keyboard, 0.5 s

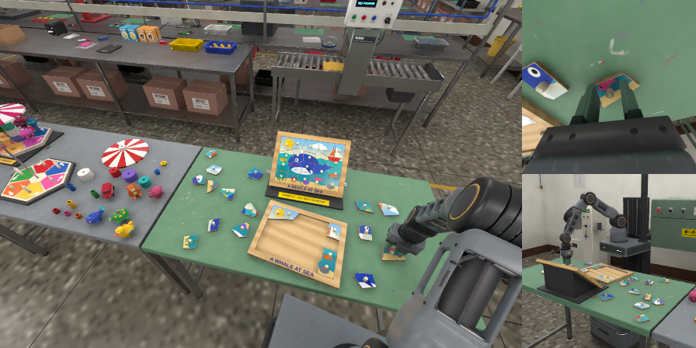R 478 743 323, 0 100 0, 84 0 -54, 34. Base. Camera 776, 0 74 68, 100 0 0

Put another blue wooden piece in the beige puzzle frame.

> f6 x14
